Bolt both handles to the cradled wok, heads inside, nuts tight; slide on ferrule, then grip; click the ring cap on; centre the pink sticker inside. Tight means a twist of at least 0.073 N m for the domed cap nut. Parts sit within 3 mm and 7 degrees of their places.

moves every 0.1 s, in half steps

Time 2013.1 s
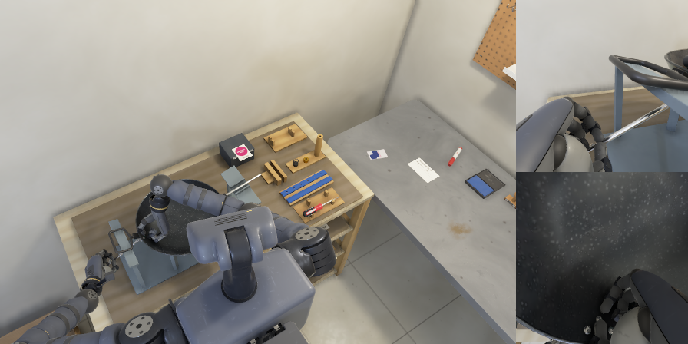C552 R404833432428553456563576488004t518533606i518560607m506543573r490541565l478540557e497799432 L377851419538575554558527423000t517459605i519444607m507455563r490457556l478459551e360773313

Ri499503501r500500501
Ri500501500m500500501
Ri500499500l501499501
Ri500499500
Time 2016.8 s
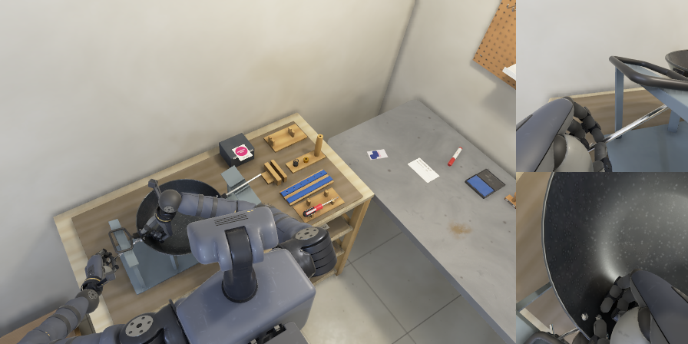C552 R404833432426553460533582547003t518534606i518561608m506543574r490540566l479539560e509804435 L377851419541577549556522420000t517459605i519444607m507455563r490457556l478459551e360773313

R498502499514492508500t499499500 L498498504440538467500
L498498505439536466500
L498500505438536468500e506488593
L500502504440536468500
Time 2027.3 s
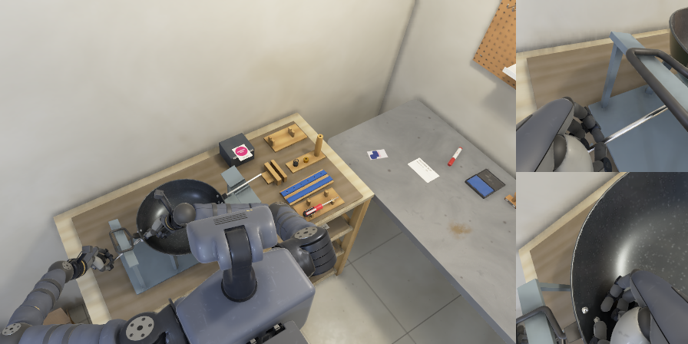C552 R405833434423552462505563578005t518532606i518562608m507543575r490540566l479539560e520806437 L376852417565576506535477409000t517459605i519444607m507455563r490457556l478459551e359770324

L494502495
L494504495
L493504497
L495504498
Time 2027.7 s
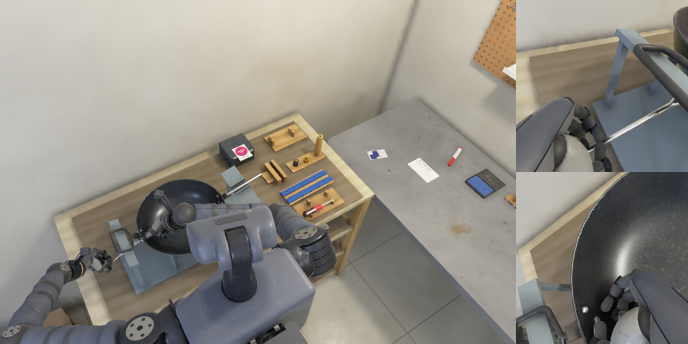C552 R405833434423552462505563578005t518532606i518562608m507543575r490540566l479539560e520806437 L375853416565576506535477409000t517459605i519444607m507455563r490457556l478459551e359771323

hold
hold
hold
R505496504 L496500498
R510492507 L492504494
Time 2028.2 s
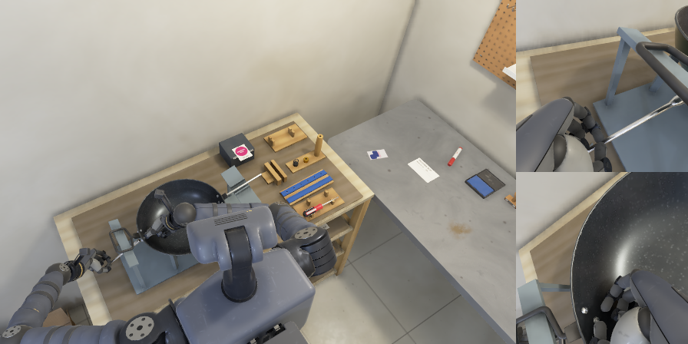C552 R406832434423552463505563578005t518532606i518562608m507543575r490540566l479539560e520806437 L374854416565576506535477409000t517459605i519444607m507455563r490457556l478459551e359771323

R517482510 L483510490
R524468511 L472514485
R527454514 L456512476
R529448518505496498500 L441506469
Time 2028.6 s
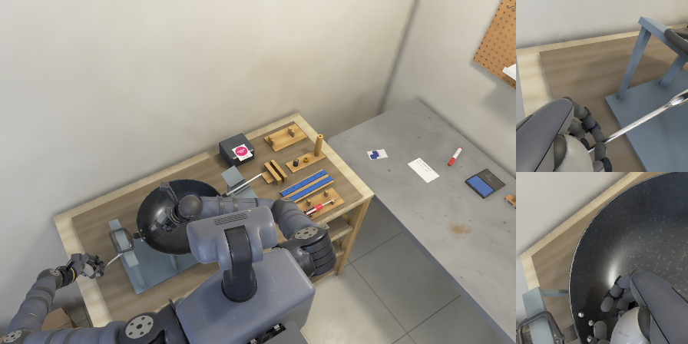C552 R411825437424552463505563578005t518532606i518562608m507543575r490540566l479539560e524803440 L366856412565576506535477409000t517459605i519444607m507455563r490457556l478459551e360773321

R529456524521486492500e516460532 L429496463e498498486
R530470531538476484500 L419486461499498502500
R531478538548470476500 L421468466500496504500
R530480540554466472500 L432452471499494506500
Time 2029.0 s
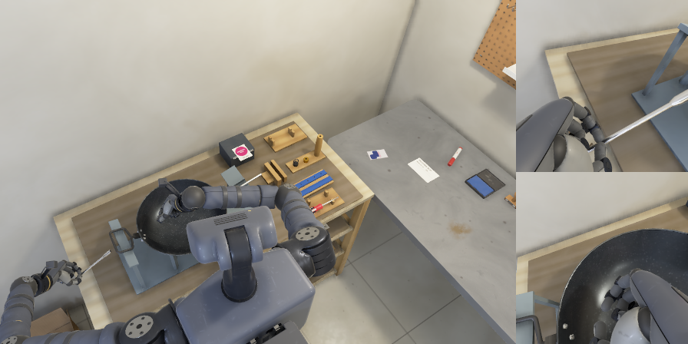C552 R418819445439572468496537593005t518532606i518562608m507543575r490540566l479539560e527794447 L350852404563577507537478410000t517459605i519444607m507455563r490457556l478459551e359772317

R532478545553464469500 L445426480499492508500
R536476551553462465500e508434532 L464406488496490509500
R540474557550462461500e508430530 L487398499492492507500
R543474561548464458500e508434526 L508400506488496503500
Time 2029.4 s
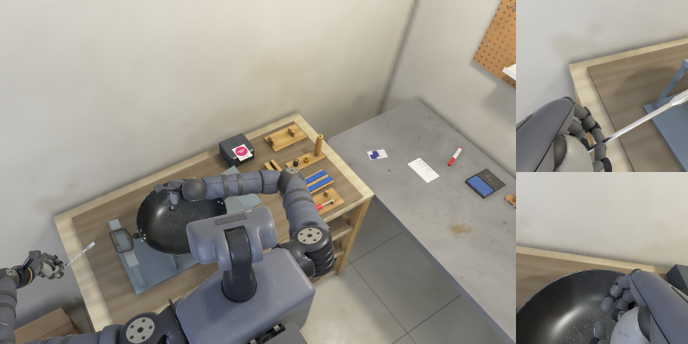C552 R427814457468594488473503596005t518532606i518562608m507543575r490540566l479539560e528780454 L343832402558581508544476413000t517459605i519444607m507455563r490457556l478459551e358762310

R548472568545464454500e512438521 L530406511485502500500
R551468576541464453500e516434518 L549416513481510498500
R559464588536466450500e521432516 L574440516479516504500
R570464597530468448500e527436512 L596462517478520510500
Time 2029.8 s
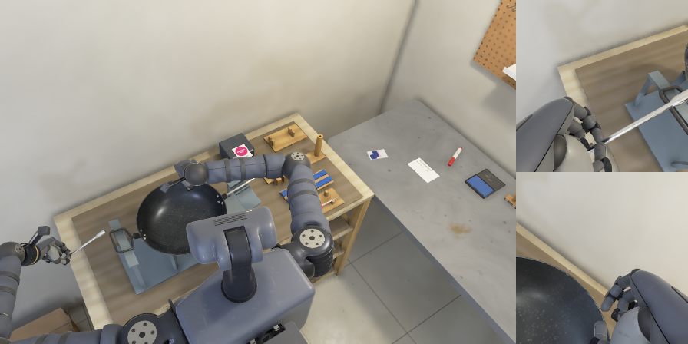C552 R441808476504599513448491585005t518532606i518562608m507543575r490540566l479539560e532766458 L356817404556582491538465414000t517459605i519444607m507455563r490457556l478459551e357754311

R578462603521472453500 L607472520478520514500
R580462604513476462500 L608474522479518517500e499468546
R569470586508482473500 L607474526482512516500e500468555
R552478561505490485500 L605472530486506516500e502470558
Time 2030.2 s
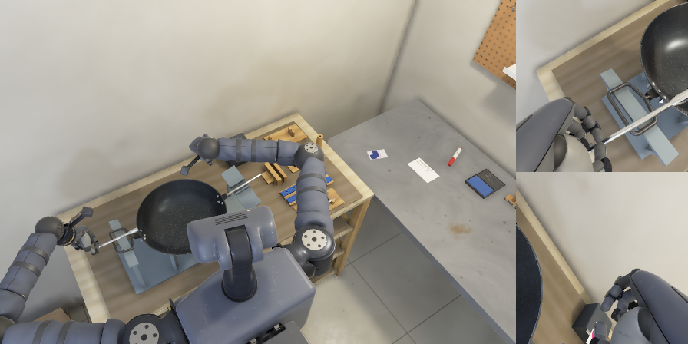C552 R457800496526593524433499575005t518532606i518562608m507543575r490540566l479539560e541756459 L379811409544586473534457416000t517459605i519444607m507455563r490457556l478459551e357748320

R525488531501494492500 L604472532489500515500e506472569
R507496510 L602472533492496514500e511468573
L601474534495492511500
L602478533497488507500
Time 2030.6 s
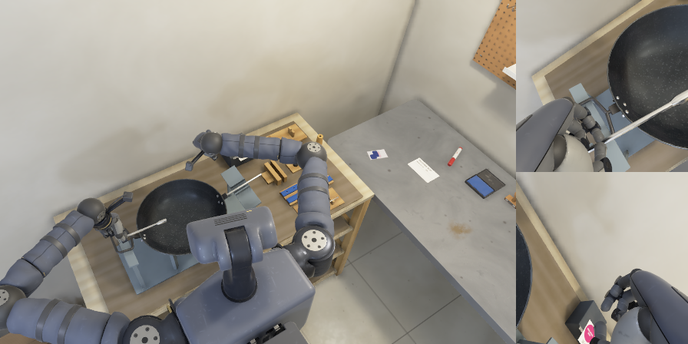C552 R459799499528593525432500573005t518532606i518562608m507543575r490540566l479539560e543755459 L401806416536588470541456420000t517459605i519444607m507455563r490457556l478459551e359741335

R501500498 L602480533498486504500
L602480531499484502500e529476577
L601482528500484500500e537470578
L602486526502482496500
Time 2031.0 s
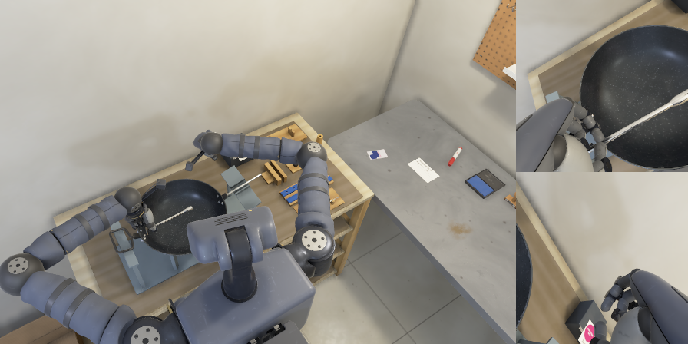C552 R459800499527593525432500573005t518532606i518562608m507543575r490540566l479539560e543755459 L423802423538589474551456426000t517459605i519444607m507455563r490457556l478459551e365736352

L605488521501482494500
L600490517499482493500
L582492513499484493500
L558494507498488495500
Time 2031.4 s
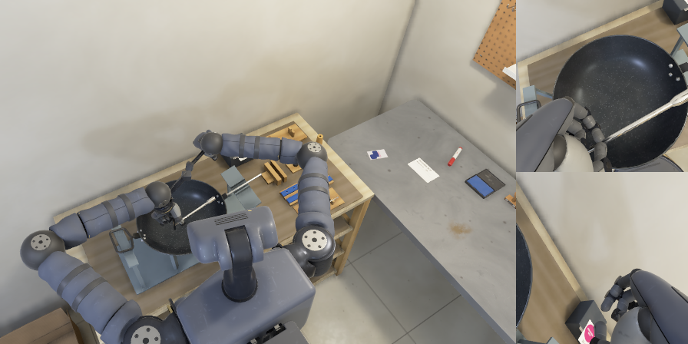C552 R459800499527593525432500573005t518532606i518562608m507543575r490540566l479539560e543755459 L443800426545587478558454433000t517459605i519444607m507455563r490457556l478459551e374734366

L530496502
L509498500501498498500
hold
hold
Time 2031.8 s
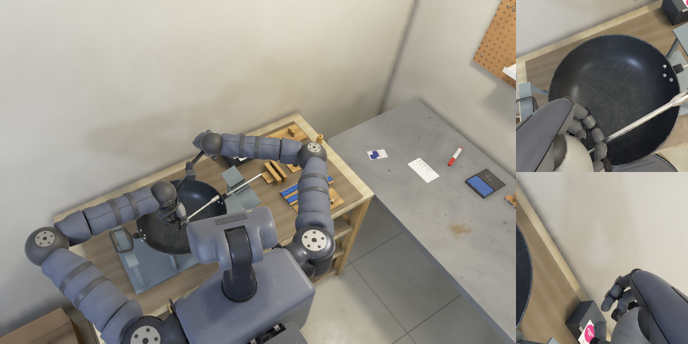C552 R459800499527593525432500573005t518532606i518562608m507543575r490540566l479539560e543755459 L445800426546586479558453434000t517459605i519444607m507455563r490457556l478459551e376734369

hold
B500500496
B500500490
B500500482
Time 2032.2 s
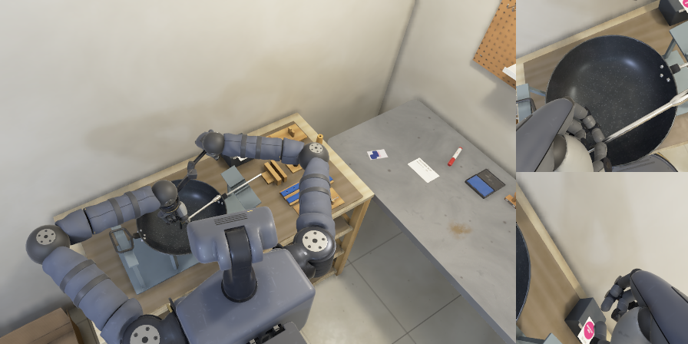C552 R462800499528593525434500575005t518532606i518562608m507543575r490540566l479539560e545755458 L447800427545586478557453433000t517459605i519444607m507455563r490457556l478459551e376734370

B500500474
R504500502 L504498502 B500500466
B500500460
B500500454
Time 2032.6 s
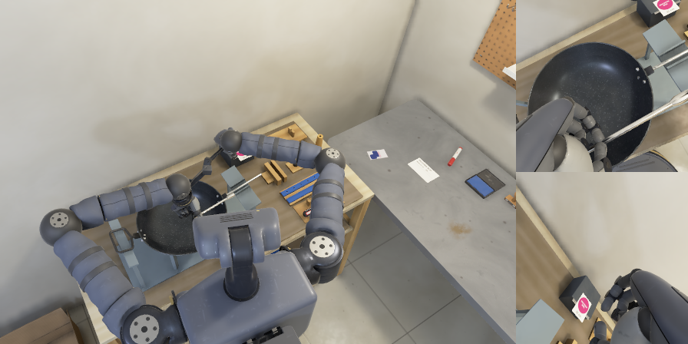C552 R480800502530593521442500581005t518532606i518562608m507543575r490540566l479539560e557755453 L458800432543586473550453427000t517459605i519444607m507455563r490457556l478459551e381734382

R503500499 B500500448
R501500498502502501500 L500500500 B500500442
B500500437
R503500499500500500500 L503500499 B500500433
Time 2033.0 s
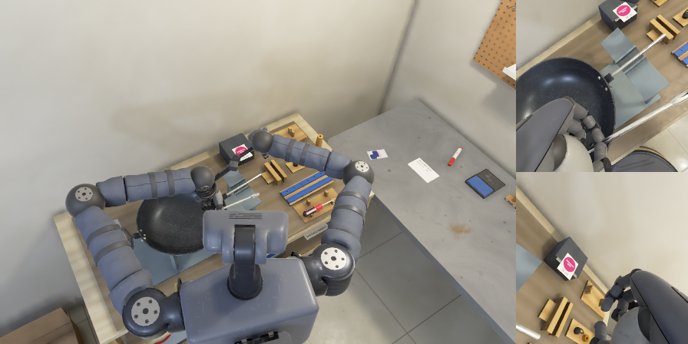C552 R511800502534593516458499591005t518532606i518562608m507543575r490540566l479539560e576756441 L476800438537586466536453419000t517459605i519444607m507455563r490457556l478459551e391734401

B500500429
B500500425
R501498498 B500500421
B500500419
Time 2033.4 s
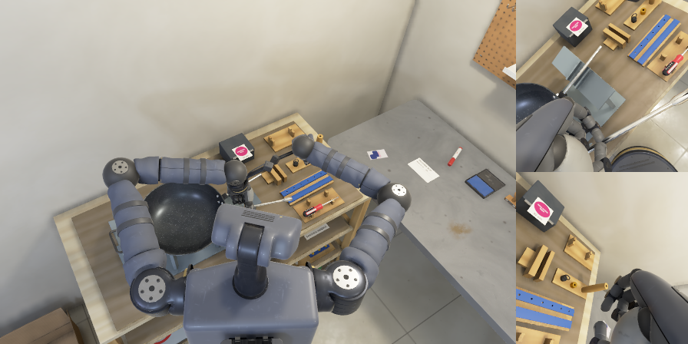C552 R550800494537593508480500598005t518532606i518562608m507543575r490540566l479539560e599756420 L501800440529586458516453413000t517459605i519444607m507455563r490457556l478459551e409734423

B500500417
B500500416
B501500416
B501500416
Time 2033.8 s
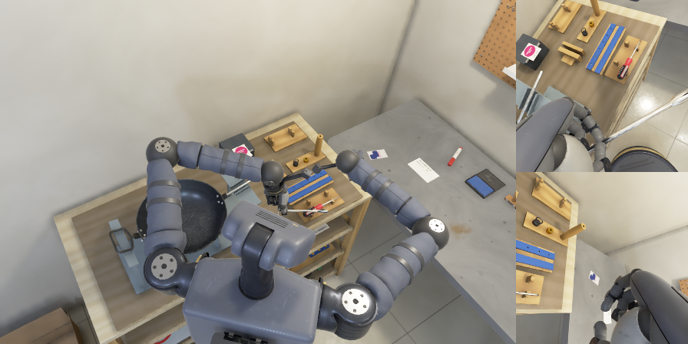C552 R589800476537593498505500600005t518532606i518562608m507543575r490540566l479539560e618756392 L528800435517586453494453412000t517459605i519444607m507455563r490457556l478459551e434734442

L500498500 B500500417
B500500419
B500500421
B500500424
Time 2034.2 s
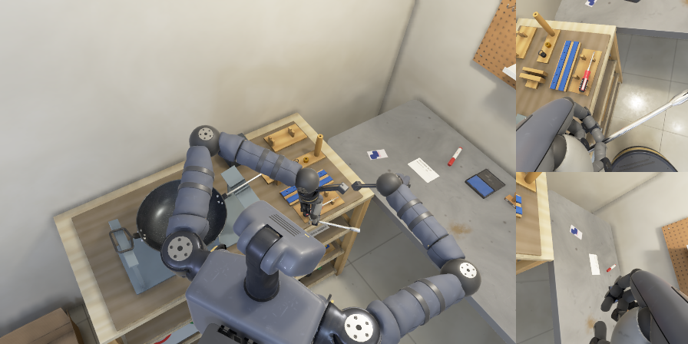C552 R621800449536593489529500596005t518532606i518562608m507543575r490540566l479539560e628756360 L552800425505586450473453416000t517459605i519444607m507455563r490457556l478459551e463734454

B500500428
B500500432
B500500437
B500500442
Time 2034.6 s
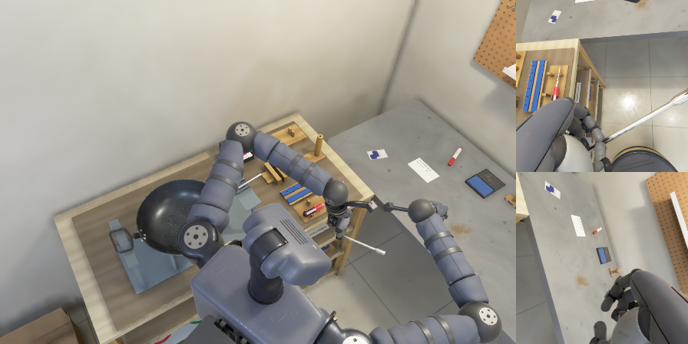C552 R642800421533593482548500588005t518532606i518562608m507543575r490540566l479539560e631756332 L569800412495586450456453423000t517459605i519444607m507455563r490457556l478459551e489734458

R497498501 B500500448
L497500501 B500500454
B500500460
B500500467
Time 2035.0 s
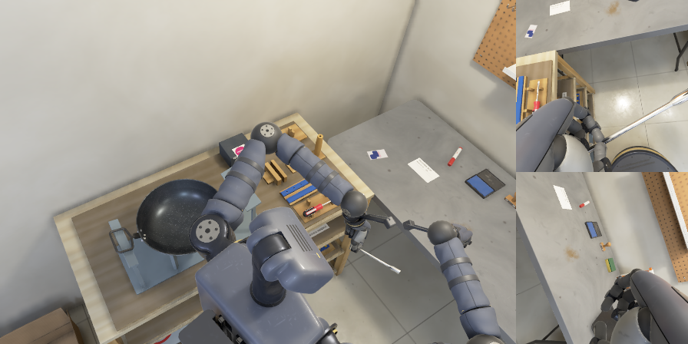C552 R652800401530593478559500580005t518532606i518562608m507543575r490540566l479539560e630756313 L579800401488586451446453430000t517459605i519444607m507455563r490457556l478459551e507734458

R499500502 B500500474
B500500481
R497500503 B500500489
L498498504 B501500496
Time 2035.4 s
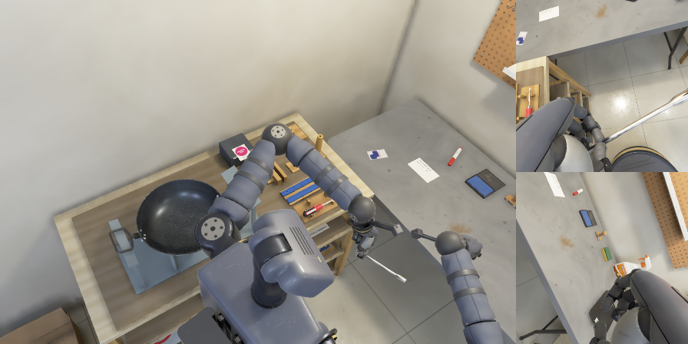C552 R655800394529593477563500577005t518532606i518562608m507543575r490540566l479539560e628756305 L582800397486586452443453433000t517459605i519444607m507455563r490457556l478459551e515734457

B507500500
B518500500
B529500500
B540500500
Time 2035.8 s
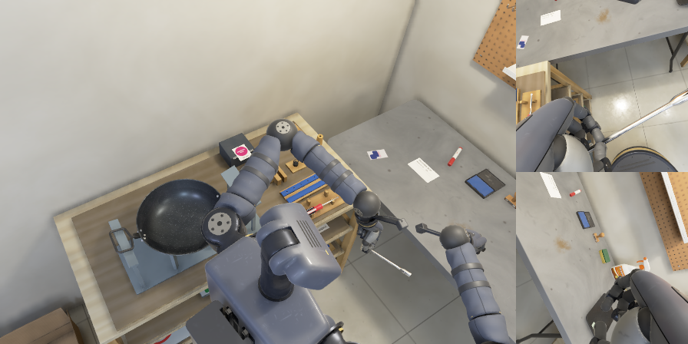C552 R661799399529593477563499577005t518532606i518562608m507543575r490540566l479539560e633756310 L588799403486587452443453432000t517459605i519444607m507455563r490457556l478459551e520734462

R508506506 B549500500
B556500500
B560500500
B562500500
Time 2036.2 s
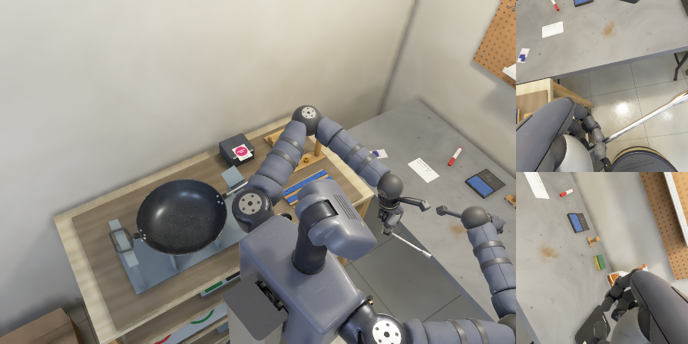C552 R681799416529593477563500577005t518532606i518562608m507543575r490540566l479539560e652756325 L608800419486586452443453433000t517459605i519444607m507455563r490457556l478459551e538734477

B563500500
B561500500
B556500500
B550500500
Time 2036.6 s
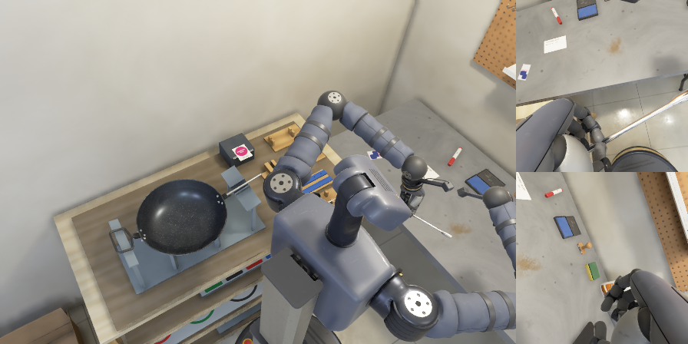C552 R702800432529593476563500577005t518532606i518562608m507543575r490540566l479539560e672756341 L629800435486586451443453433000t517459605i519444607m507455563r490457556l478459551e559734493

B542500500
B531500500
L495498496 B520500500
hold
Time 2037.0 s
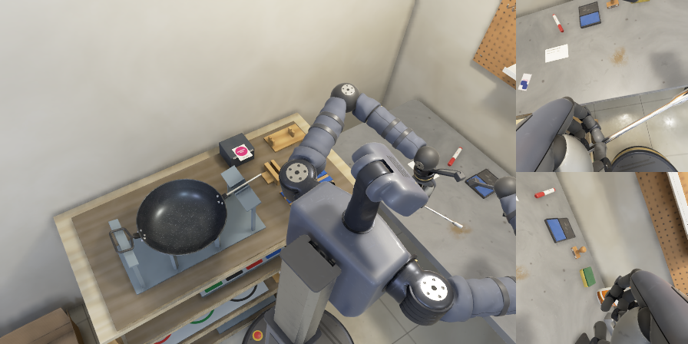C552 R711800440529593476563500577005t518532606i518562608m507543575r490540566l479539560e683756350 L638800443486586451443453433000t517459605i519444607m507455563r490457556l478459551e570734502

B502500504
L494496495 B499500511
B500500520
R500502504 L500500504 B500500528
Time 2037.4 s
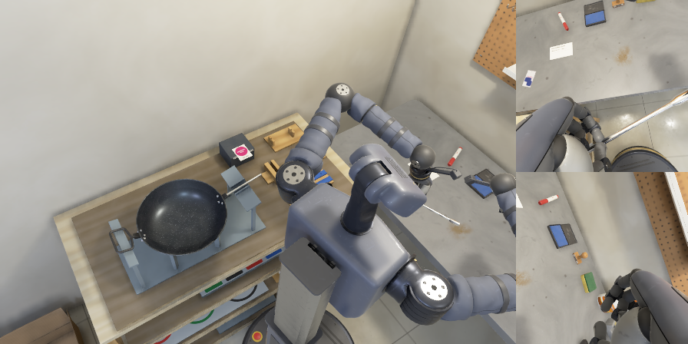C552 R708799445530593478560499580005t518532606i518562608m507543575r490540566l479539560e684756354 L635800445488587451446453430000t517459605i519444607m507455563r490457556l478459551e567734503

B500500536
R498500504 L498500504 B500500543
R496498500500498500500 B500500550
B500500556
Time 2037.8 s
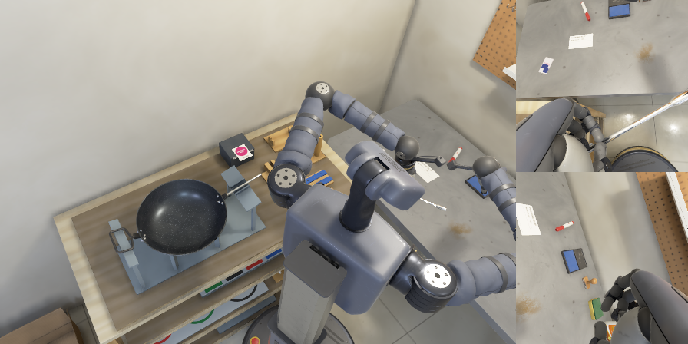C552 R697800466533593482548500588005t518532606i518562608m507543575r490540566l479539560e686756371 L625800457495586450456453424000t517459605i519444607m507455563r490457556l478459551e551734504

B500500561
R499500502 L499500502 B500500566
B500500571
R497498501 B500500575
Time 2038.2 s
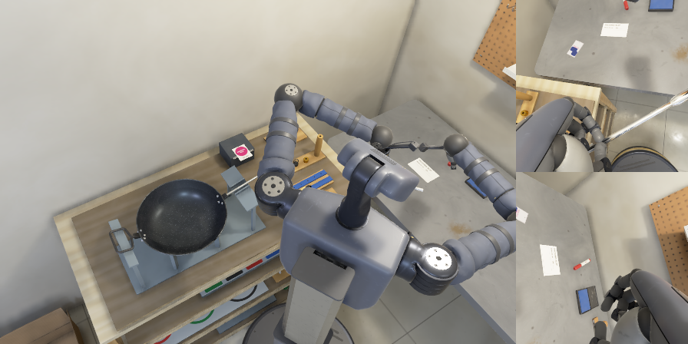C552 R676800495536593489529500596005t518532606i518562608m507543575r490540566l479539560e685756398 L607800470505586450472453416000t517459605i519444607m507455563r490457556l478459551e526734501

B500500578
B500500581
L498498499 B500500582
B500500583
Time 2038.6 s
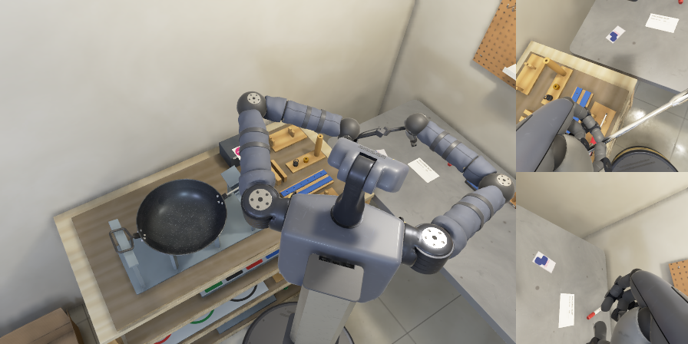C552 R644800521537593498505500600005t518532606i518562608m507543575r490540566l479539560e676756430 L583800481517586453494453412000t517459605i519444607m507455563r490457556l478459551e497734491

B500500583
B500500582
B500500580
B500500577
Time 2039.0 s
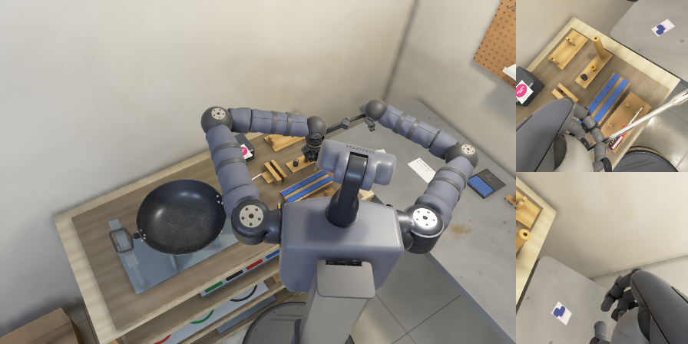C552 R606800539536593507480500598005t518532606i518562608m507543575r490540566l479539560e660756459 L557800485528586458515453413000t517459605i519444607m507455563r490457556l478459551e470734474

B500500574
B500500569
B500500564
B500500559
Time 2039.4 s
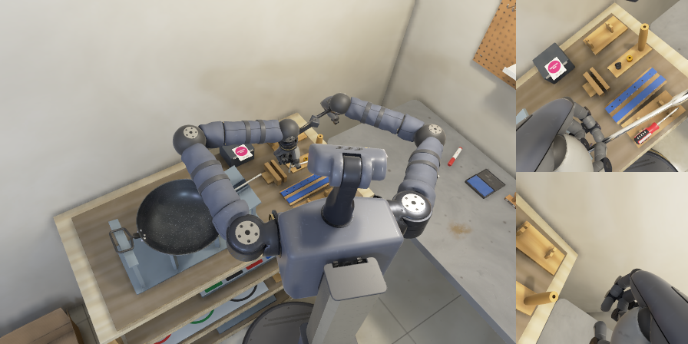C552 R572800547534593515461500592005t518532606i518562608m507543575r490540566l479539560e640756479 L535800484536586465533453418000t517459605i519444607m507455563r490457556l478459551e452734454

B500500553
R503500499 B500500546
L503500499 B500500539
Le504490500 B500500532
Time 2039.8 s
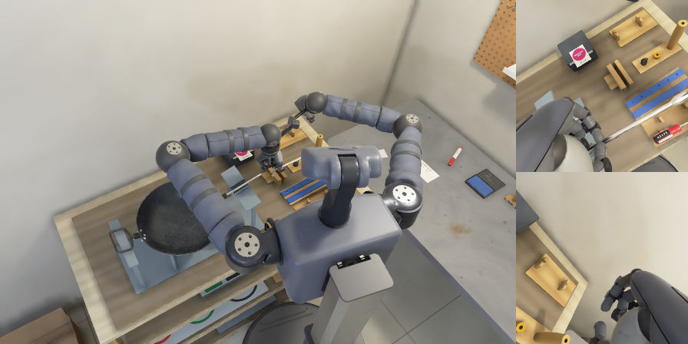C552 R549800548532593519449500586005t518532606i518562608m507543575r490540566l479539560e625756491 L521800480541586470543453423000t517459605i519444607m507455563r490457556l478459551e442734439

B500500524
L502498501 B500500515
R504498500 B500500507
hold
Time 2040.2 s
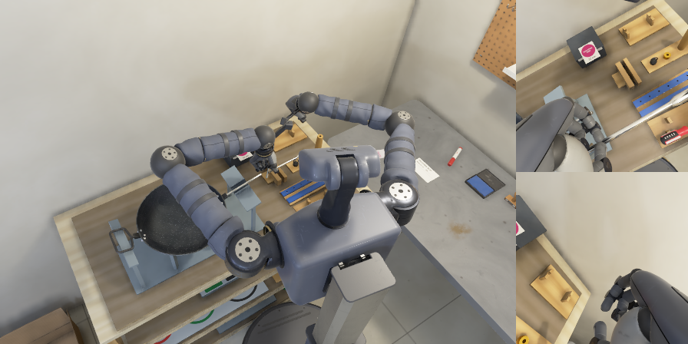C552 R543799548531593521445500584005t518532606i518562608m507543575r490540566l479539560e619756495 L517800479542586472547453425000t517459605i519444607m507455563r490457556l478459551e439732433

hold
hold
R500500500500502500500 L500500500
hold
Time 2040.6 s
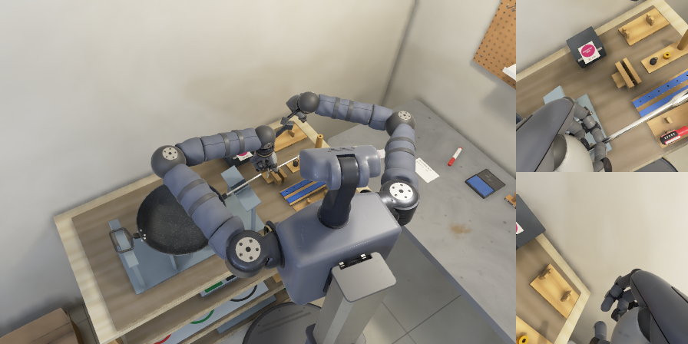C552 R543799548531593520446500584005t518532606i518562608m507543575r490540566l479539560e619756495 L517800479542586472547453425000t517459605i519444607m507455563r490457556l478459551e439732433

hold
L518514504
L537532510500502500500
L560552518
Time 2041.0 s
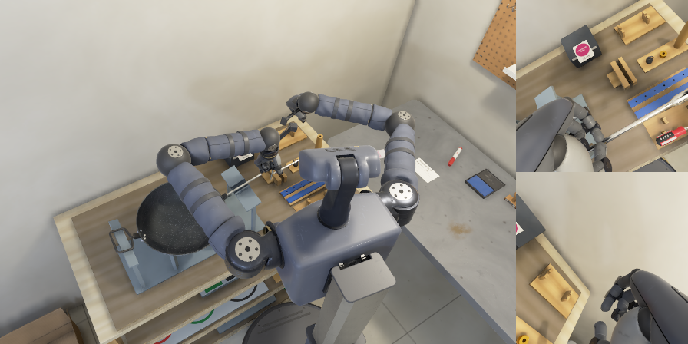C552 R543799548531593520446500584005t518532606i518562608m507543575r490540566l479539560e619756495 L522805481541586471546453425000t517459605i519444607m507455563r490457556l478459551e443734437

L575566523499502502500
L582574524499504502500
L582574522e581542550
L582572522502502501500e588538544
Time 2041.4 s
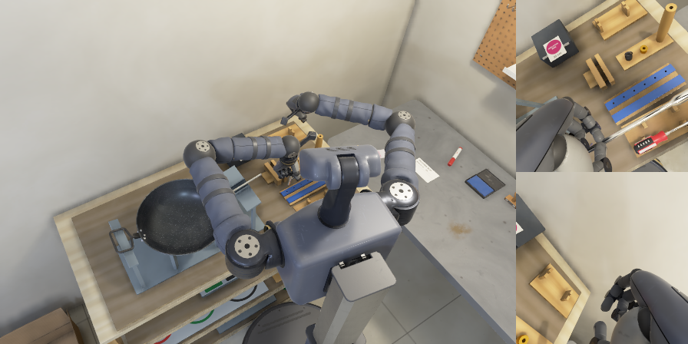C552 R543800548531593520446500584005t518532606i518562608m507543575r490540566l479539560e619756494 L540821486540587469545453424000t517459605i519444607m507455563r490457556l478459551e458743449

L578570522501504503500e585548536
Re498502499 L564572518e562580523
L546574514e536602507
Re501496498 L524576506501500498500e520604496
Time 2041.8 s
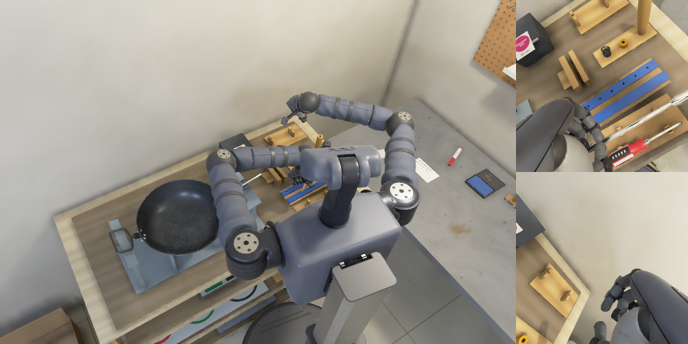C552 R543800548531593520446500584005t518532606i518562608m507543575r490540566l479539560e619756494 L553837489538587468544453423000t517459605i519444607m507455563r490457556l478459551e473759454

L504578502e507600485
L498570499e503590479
L499564497e504584476
L498554499e506570476
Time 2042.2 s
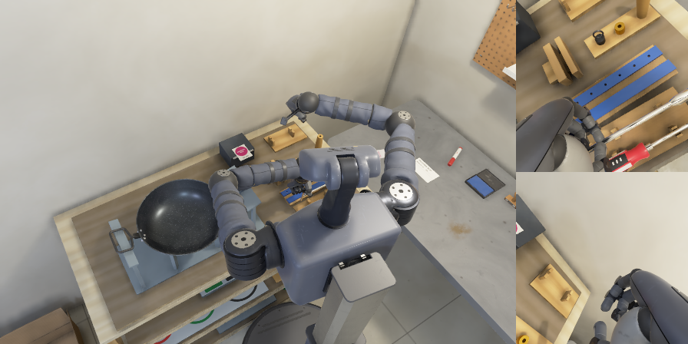C552 R543799548531593520446500584005t518532606i518562608m507543575r490540566l479539560e619756495 L553852489538587468543453423000t517459605i519444607m507455563r490457556l478459551e474779450

L498546499e507556479
L500534500e507540484
L500524500e505528489
L500512500
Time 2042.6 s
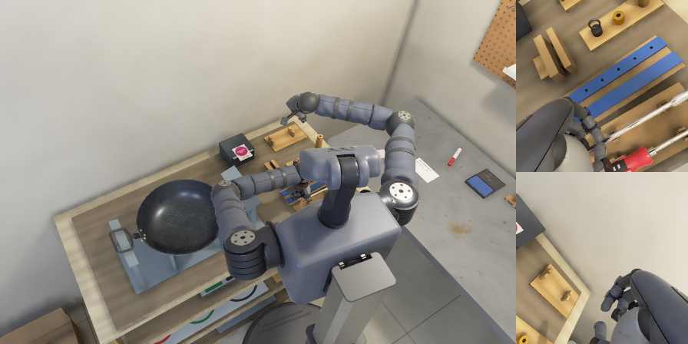C552 R543800548531593520446500584005t518532606i518562608m507543575r490540566l479539560e619756494 L553859489538587468543453423000t517459605i519444607m507455563r490457556l478459551e476789446

hold
hold
hold
L499508497
L499514497e504518491
